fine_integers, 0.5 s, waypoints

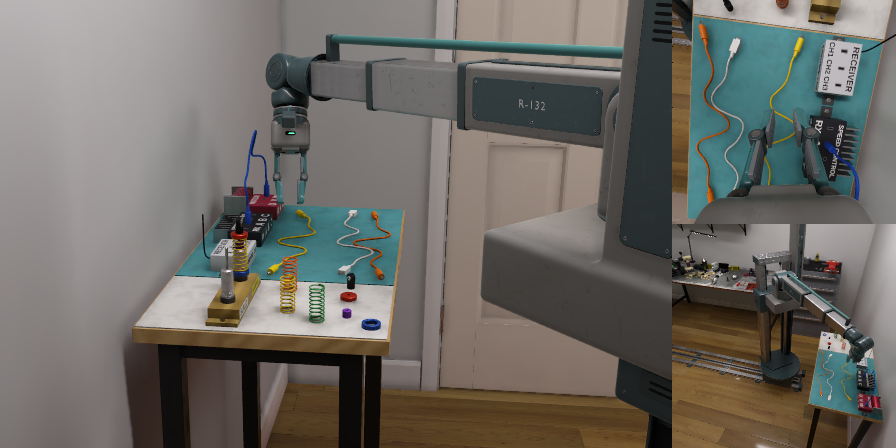R 764 75 103, -34 24 -91, 55 83 1, 24. Base. Camera -562 971 550, 76 -57 -30, -60 -80 1
76450,7512,10282,-7836,-26117,-1838,2381,0,0,0

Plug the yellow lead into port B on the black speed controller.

69123,14652,4112,-11491,-20814,-5047,2380,-10,-15,1
